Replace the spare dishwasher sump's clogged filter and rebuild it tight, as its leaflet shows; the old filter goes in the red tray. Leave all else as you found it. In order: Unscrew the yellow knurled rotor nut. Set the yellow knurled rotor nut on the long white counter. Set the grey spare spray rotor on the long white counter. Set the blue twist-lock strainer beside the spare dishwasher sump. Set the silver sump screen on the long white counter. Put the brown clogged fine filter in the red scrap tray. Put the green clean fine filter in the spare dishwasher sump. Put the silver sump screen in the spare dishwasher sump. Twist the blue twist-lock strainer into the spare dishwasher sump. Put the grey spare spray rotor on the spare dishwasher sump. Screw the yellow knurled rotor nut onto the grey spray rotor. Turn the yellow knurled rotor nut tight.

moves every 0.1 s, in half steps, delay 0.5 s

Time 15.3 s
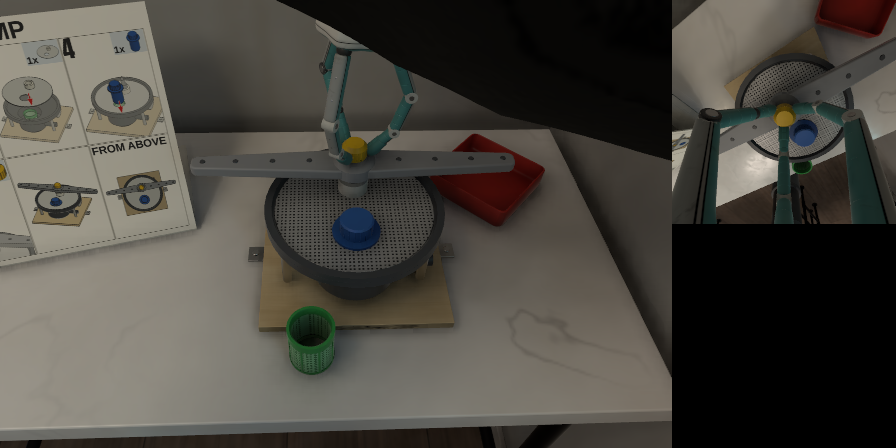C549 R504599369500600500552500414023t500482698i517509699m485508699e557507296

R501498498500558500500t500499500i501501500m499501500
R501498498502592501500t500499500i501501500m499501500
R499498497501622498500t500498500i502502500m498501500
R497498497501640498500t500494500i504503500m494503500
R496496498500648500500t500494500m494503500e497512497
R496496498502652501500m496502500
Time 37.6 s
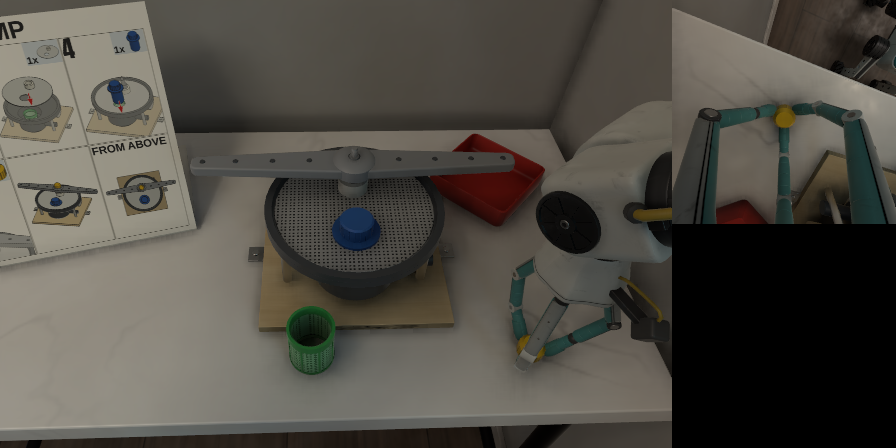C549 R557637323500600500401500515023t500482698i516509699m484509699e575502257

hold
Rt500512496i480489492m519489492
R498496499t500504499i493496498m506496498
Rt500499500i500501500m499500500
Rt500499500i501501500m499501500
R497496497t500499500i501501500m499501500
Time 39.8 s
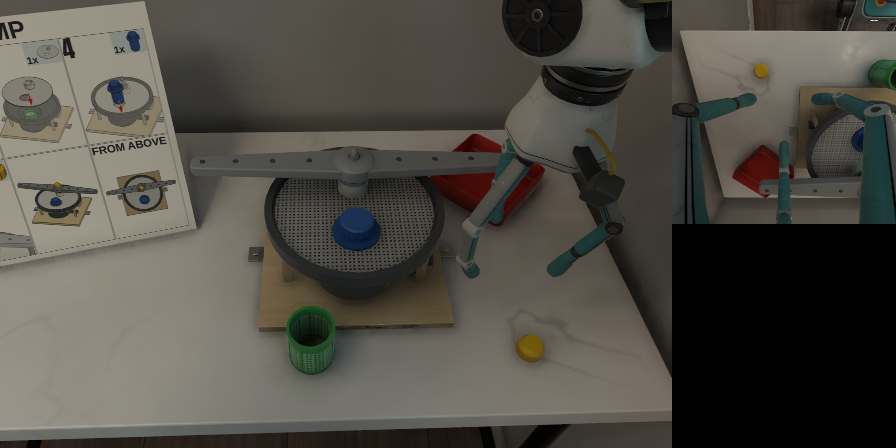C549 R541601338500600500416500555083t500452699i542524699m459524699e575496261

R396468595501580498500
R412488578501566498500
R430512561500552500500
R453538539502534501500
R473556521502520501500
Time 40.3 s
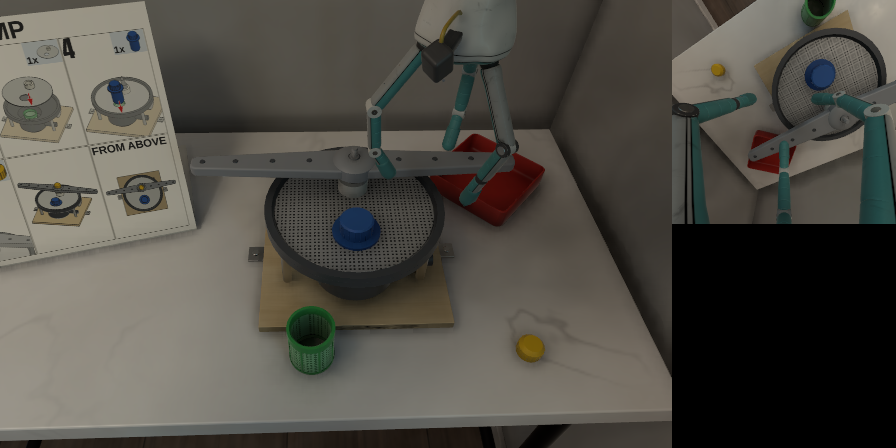C549 R521591357500600500456500590083t500452699i542524699m459524699e566504282

R489560506
R496556500
R496548498
R497542497
R499528497
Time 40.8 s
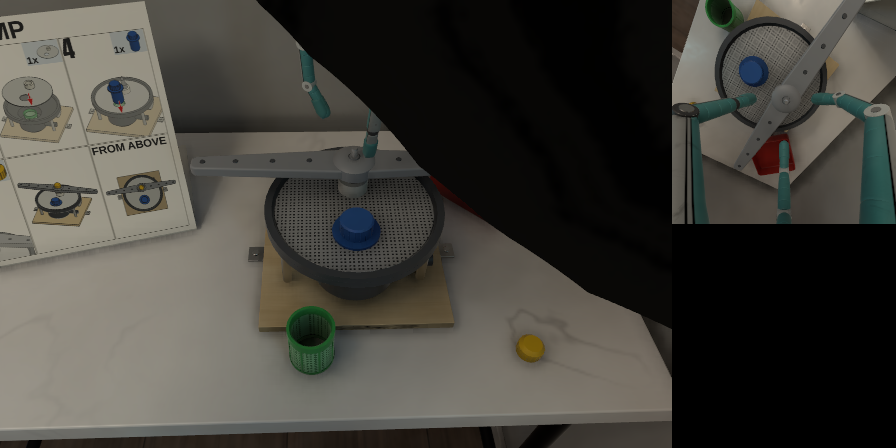C549 R505592371500600499495501600083t500452699i542524699m459524699e556511295

hold
hold
hold
hold
Rt500506500i495497500m505497500
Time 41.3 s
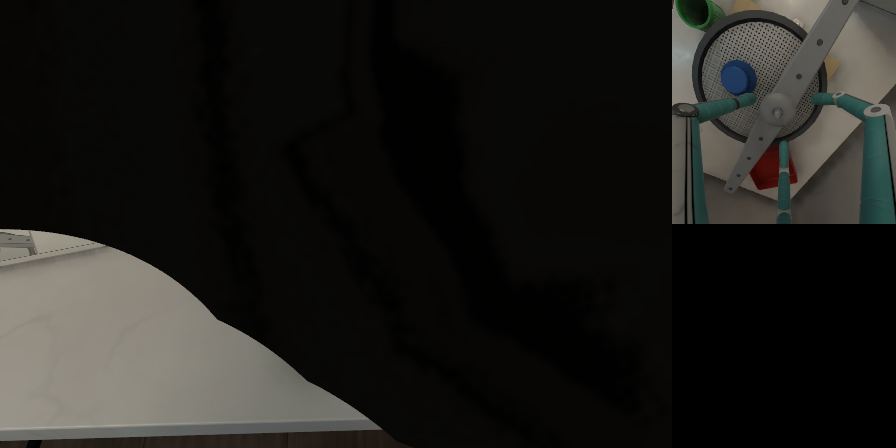C549 R505603371500600500497500600083t500452699i542524699m459524699e554516295

Rt500511500i490494500m510494500
Rt500512500i490494500m510494500
Rt500512500i490494500m510494500
Rt500502500i499499500m501499500
Rt500508498i492495498m508495498
Rt500516496i483489495m517489495
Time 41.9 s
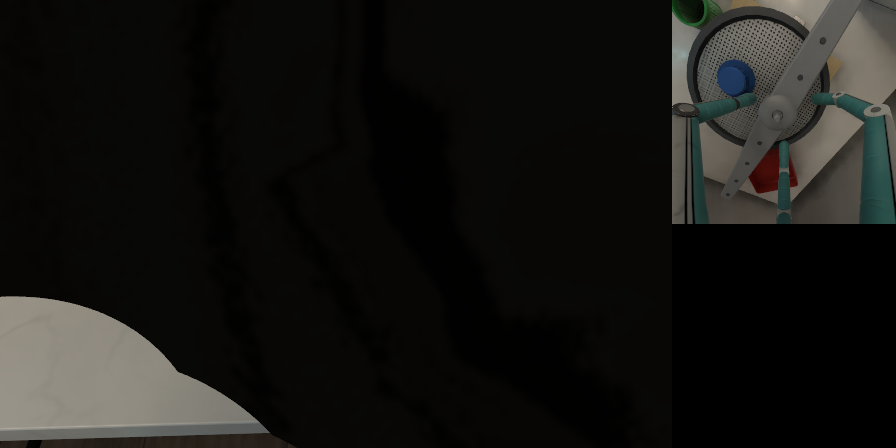C549 R505604372500600500497500600077t500455699i539523699m461523699e554516295

Rt500522494i477486493m522486493
R496486498t500522495i483487495m517487495
R496468498t500527494i485484495m514485495
R498444499t500525495i490483496m511484496e511474500
R499426497i490482496e515464500
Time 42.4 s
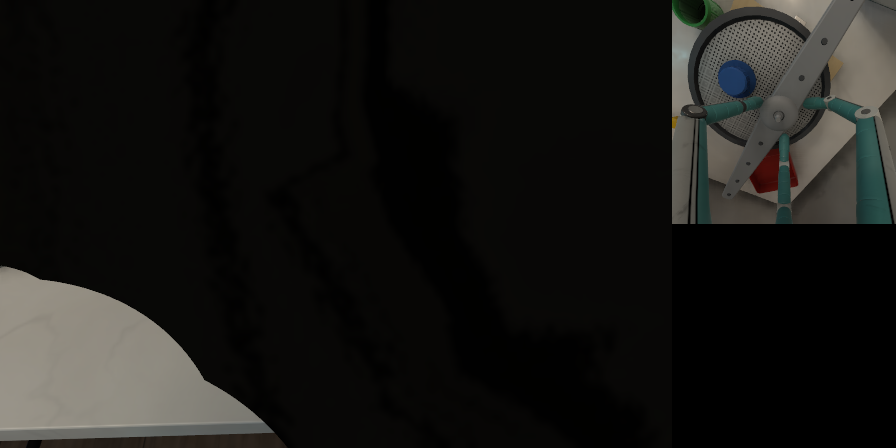C549 R505604371500600500497500600056t500462699i528517699m472517699e554516295

R511420494500494500500i491481496m510483496
R529428482500486500500i491480495m510482495
R558448471500472500500
R590476458500458500500i491480495m508482496
R611500450498448499500
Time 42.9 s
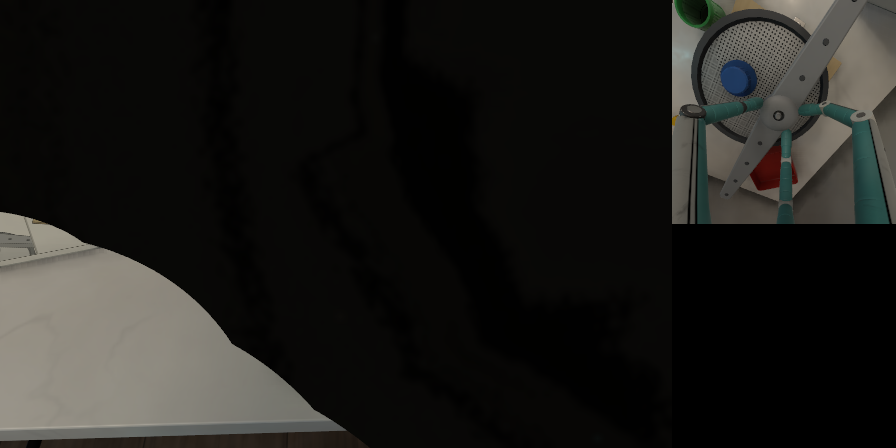C549 R505599371500600500497500600046t500463699i520517697m480516697e555513295

R616518448498446499500i492480495m506482496
R616534448498446499500
R620554445500444500500i494480495m505482496
R624568444500442500500
R626578441501440498500i495480496m504482496
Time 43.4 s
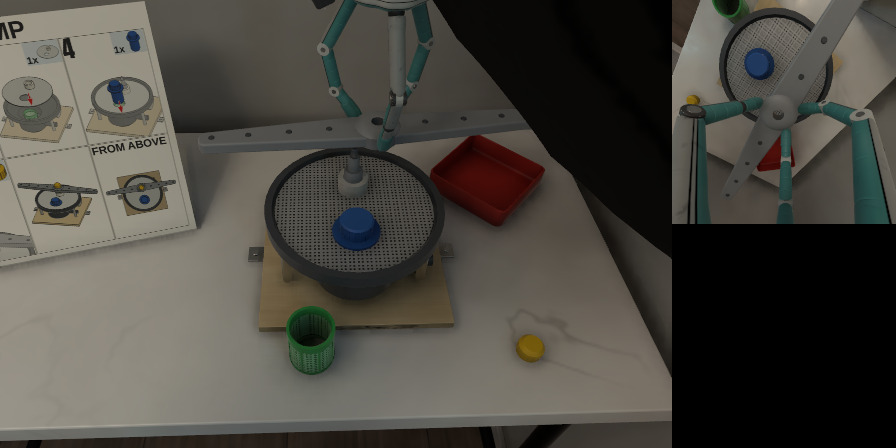C549 R515589367500600500480500598046t500462699i521515698m480515698e563506287

R616578448501444498500
R595576456501454498500
R571582467500466500500
R547598477500476500500e493522506
R527610483501486498500
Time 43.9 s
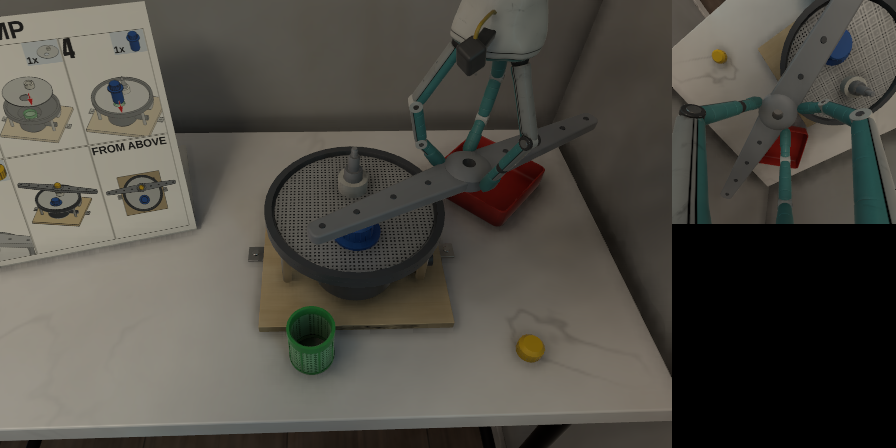C549 R540599357499600500444500583047t500461699i521514698m480514698e571502272

R512614492501492498500
R502600494
R499578497
R499550497t500527494m503482497
hold
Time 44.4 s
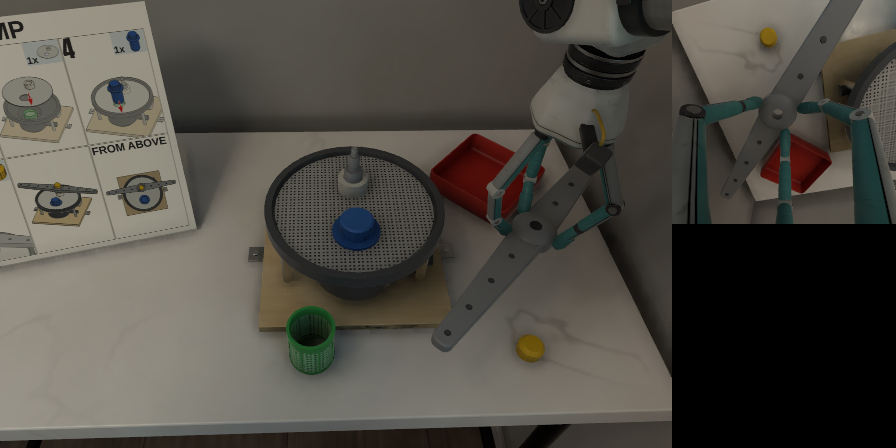C549 R557617350499600499423500564047t500461699i521514698m480514698e572504269

R496508498
hold
hold
R499500497t500521496i496486498m503487498
Rt500507499i499495499m501495499
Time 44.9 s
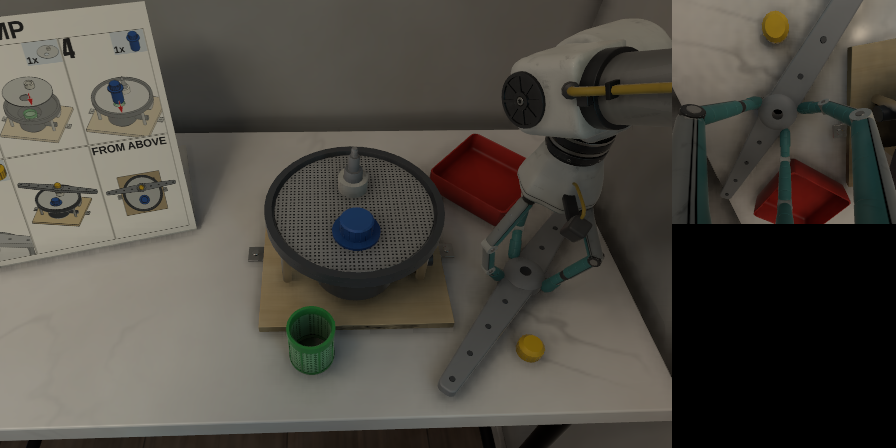C549 R559634349500600499422500562047t500461699i521514698m480514698e568511272

Rt500499500i501500500m499500500
Rt500499500i501500500m499501500
R499500497t500499500i502501500m498501500
R499494497t500499500i503501500m497501500
R497464497t500496500i507502500m493502500
R497428497i512504501m488505501
R492392499502508501500t500498500m490504501
R483376499500518500500t500502500
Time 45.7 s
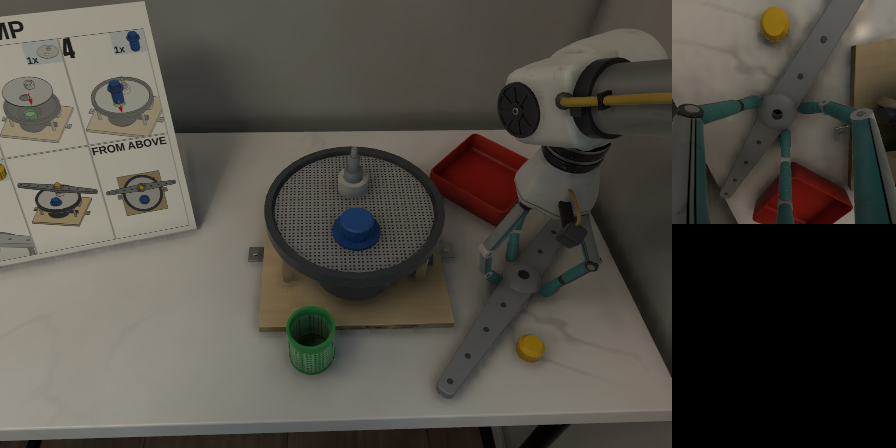C549 R559636349500600500422500562051t500458699i522516698m479515698e568512273

R467378501500540500500t500503500
R448392499500562500500t500504500i500500501m499500501
R426408501500594500500t500503500
R407424499499618502500
R395432501499636502500t500501500e496498514
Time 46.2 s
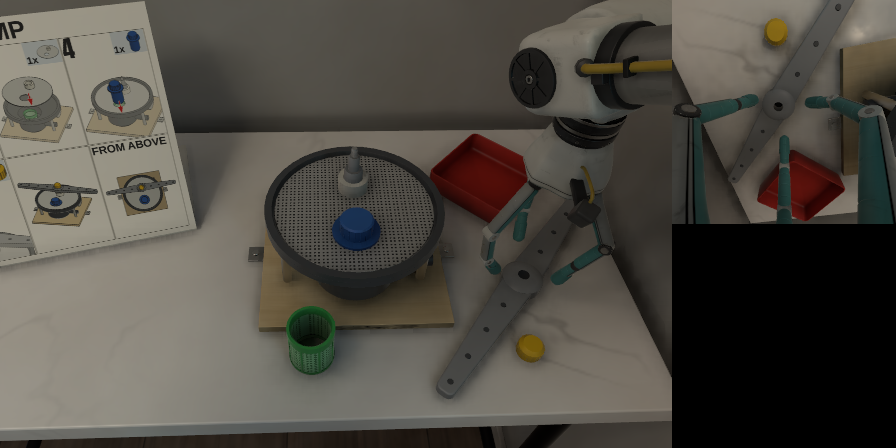C549 R558622349500600500424500565070t500455699i534520699m466520699e571505269

R388436502499644502500e493502521
R388436502500646500500e490504528
R387438499500648500500e487512531
R386436501500648500500e485514535
R389440500499646502500e480518541
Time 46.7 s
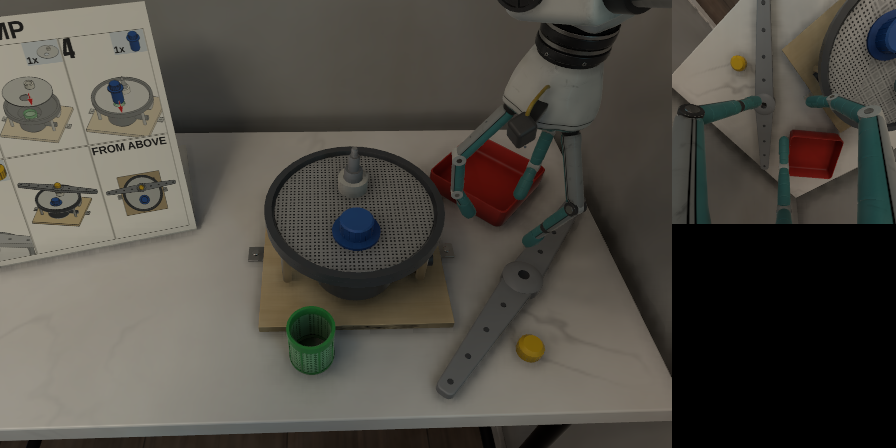C549 R544604350500600501478500598068t500459699i534520700m465520700e573501267

R393454502499640502500e477524543
R402474501500630500500e476528542
R419512500500606500500
R440550498500578500500
R464580498500548500500
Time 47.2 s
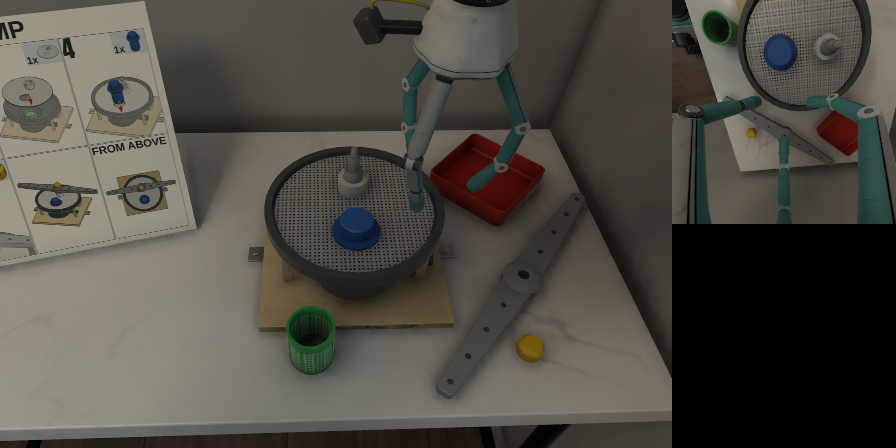C549 R521592350500600500572499569068t500459699i534520700m465520700e570503274

R484592497
R494582498
R497568497
R497554497
R497546497
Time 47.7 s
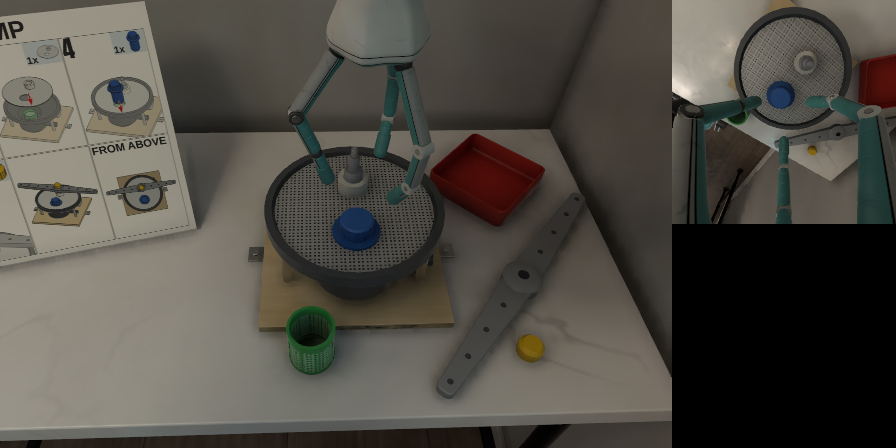C549 R506595350500600500600500506068t500459699i534520700m465520700e564511281

R498530499
hold
R498502499
hold
R497498497
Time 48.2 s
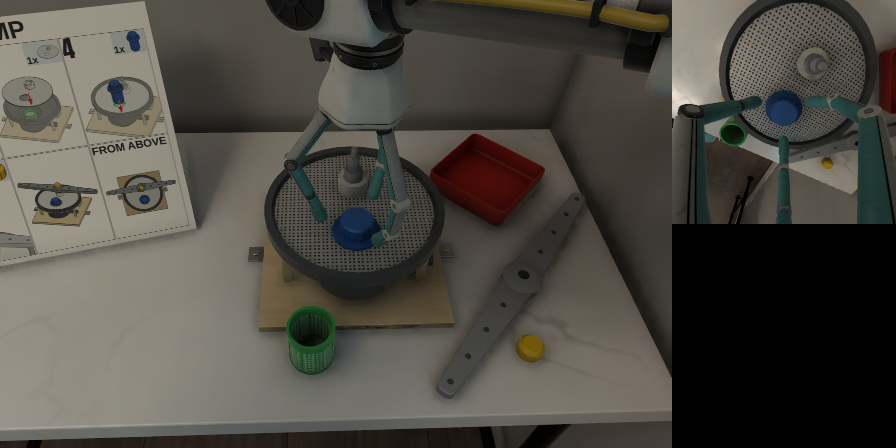C549 R505610350500600500600500502068t500459699i534520700m465520700e562517281

hold
Rt500506500i495497500m505497500
Rt500511500i490494500m510494500
Rt500512500i489494500m511494500
Rt500512500i489494500m511494500
Rt500505499i494496498m507496498
Rt500515496i481489494m519489494
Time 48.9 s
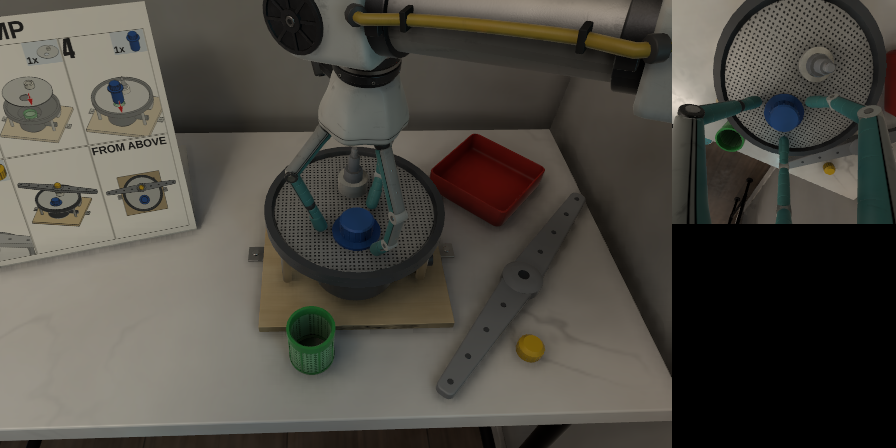C549 R505612350500600500600500502068t500459699i534520700m465520700e562518281

Rt500523492i470483488m529483488
Rm528484489
R498496499500490500500i472484489
R498496499500470500500
R498496499500446500500e506486502
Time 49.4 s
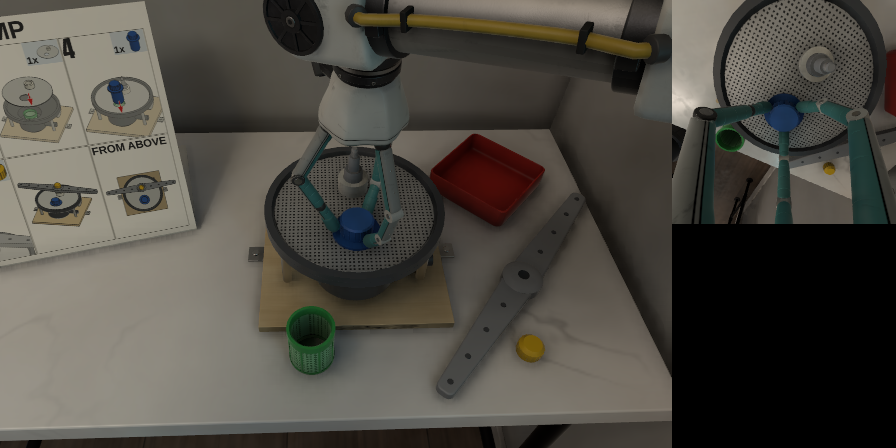C549 R505612350500600500600500502036t500475699i521512699m479512699e562518281

R499494497500426500500i473483489
R499494497500402500500
R499494497500378500500
R499494497500358500500i473482489m529486489
R499494497500348500500e506476507
R499494497500344500500
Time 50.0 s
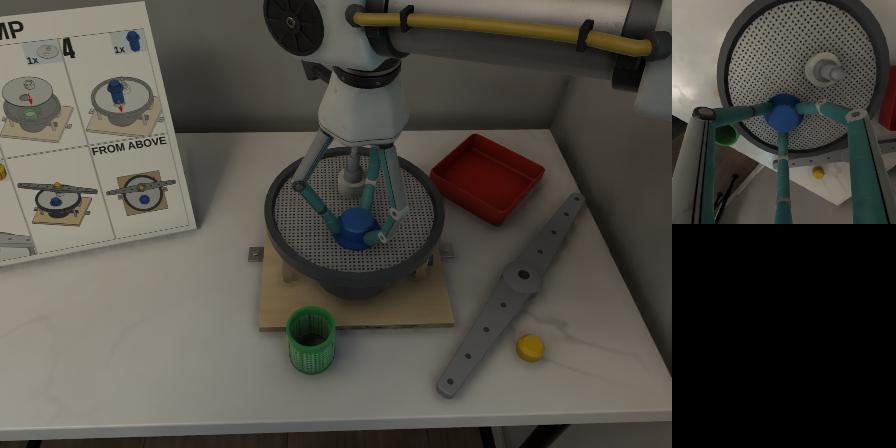C549 R505612350500600500597500526034t500477698i519513699m479510699e562517282

R498494499500342500500t500523493i471481488m530485488
R498494499500342500500i471481487
R498494499500342500500t500524492i469480486m532484487
R498494499498342499500t500527490i465478483m536482484e502478510
R497492497498342499500t500530489i461476481m539480481
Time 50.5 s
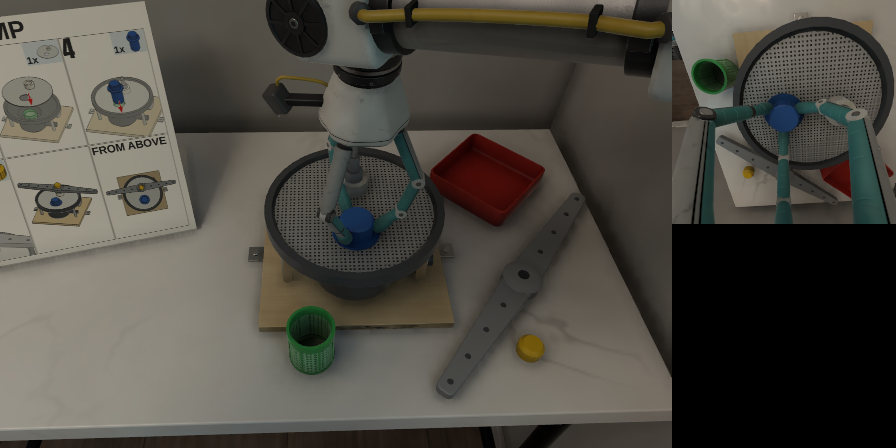C549 R505612350500600500535500594034t500477698i520512699m480511699e563514283

R497492497500342500500
R497492497500340500500
R497492497500340500500i462475481m540480481
R497492497501342498500e503478508
R497492497501342498500
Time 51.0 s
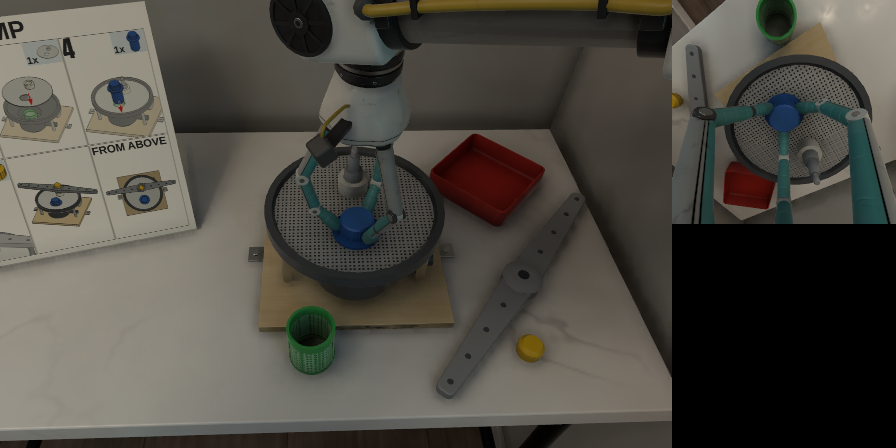C549 R505612350500600500440500580033t500477698i520512699m480511699e563511284

R499492497501342498500
R499492497500342500500
R499492497500342500500
R499492497500342500500
R499490497501342498500e501480507
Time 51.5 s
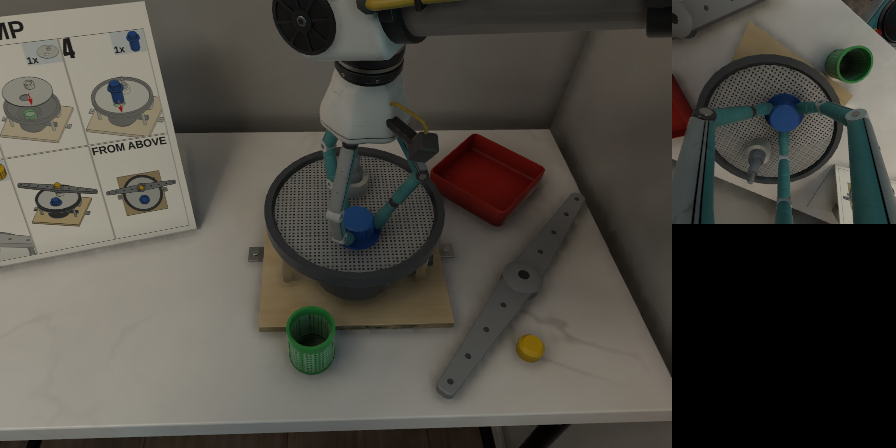C549 R505612350500600500404500471033t500477698i520512699m480511699e563507286

R499490497501342498500e501478507
R499490497501342498500e501478507
R499490497500368500500
R499496497500416500500
R498498499500460500500
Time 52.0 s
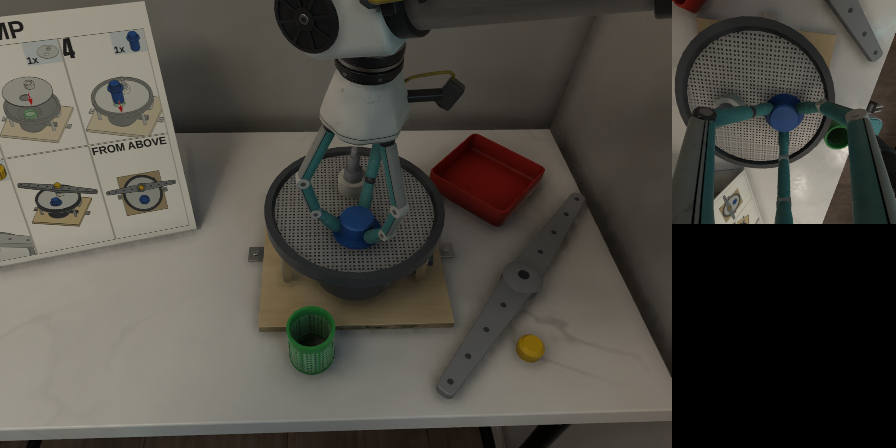C549 R505611350499600500472500404033t500477698i520512699m480511699e563505287

hold
hold
R497498497
R497492497
R497466497
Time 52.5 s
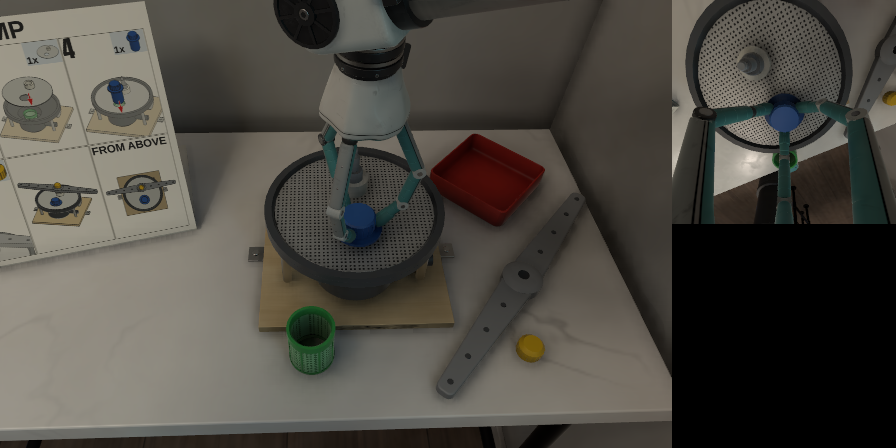C549 R505610350500600500558500418033t500477698i521512699m481512699e563501289

R499432497i460476480
R498394499
R496372500500502500500
R483378504500512500500
R467398512500528500500
R435432531498558499500e475482548
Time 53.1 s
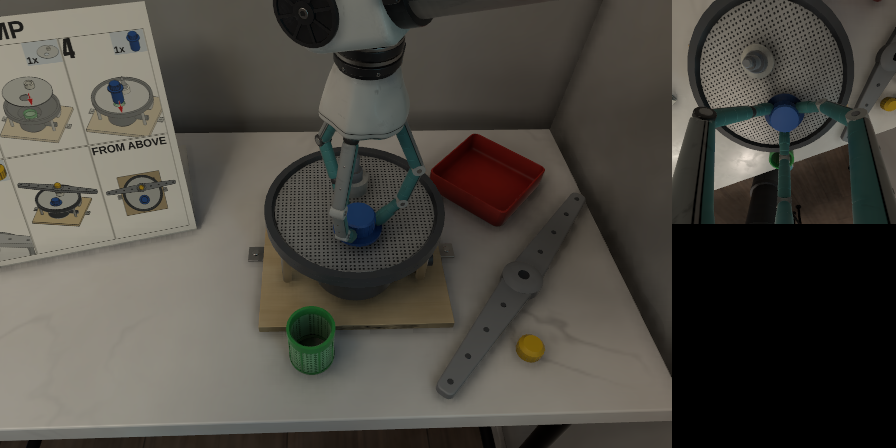C549 R505608350500600500560500420033t500477698i521512699m481512699e564500288

R408460552498586499500
R392488580498610499500
R389506600500624500500
R406520623500632500500
R428524641502638501500e395530598
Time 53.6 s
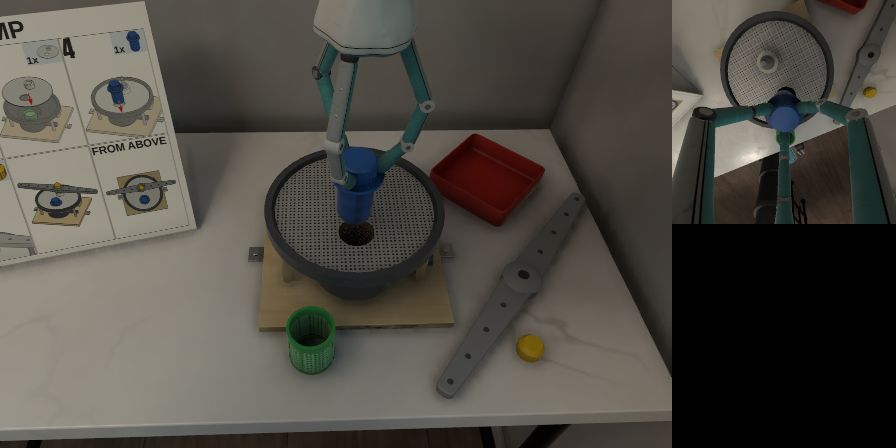C549 R503586351500600501553501415033t500478698i520512699m481512699e565493289

R461526651503638499500
R489528648503630499500
R508534623503610499500
R520548596503588499500
R521578568503564499500
